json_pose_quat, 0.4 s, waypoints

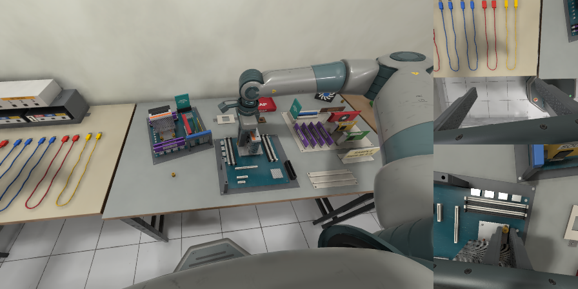R 527 -199 40, 0 0 -100, 99 -11 0, 17. L 425 491 307, 0 0 -100, 3 -100 0, 128. Base. Head -12 52. Camera 127 -15 565, 61 -12 -79, -20 -98 0
{"right": {"position": [0.527, -0.199, 0.040], "rotation": [0.000, -0.744, -0.669, -0.002], "gripper": 0.017}, "left": {"position": [0.425, 0.491, 0.307], "rotation": [0.001, -1.000, -0.013, 0.000], "gripper": 0.128}, "base": [0.000, 0.000, 0.000], "head": [-0.201, 0.902]}

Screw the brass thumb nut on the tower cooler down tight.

{"right": {"position": [0.525, -0.185, 0.039], "rotation": [0.001, -0.720, -0.694, -0.003], "gripper": 0.016}, "left": {"position": [0.426, 0.492, 0.306]}}
